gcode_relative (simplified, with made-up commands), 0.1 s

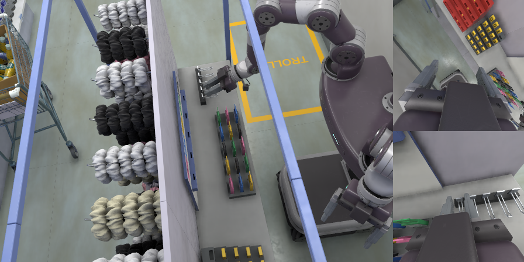R 535 -308 77, 87 1 -50, 1 -100 0, 28. L 272 396 391, 28 27 -92, 71 -71 0, 94. Base. Camera 551 585 1246, 4 -51 -86, -99 12 -12

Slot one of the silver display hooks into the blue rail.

T1 G91 G1 X3.5 Y0.2 Z-6.0
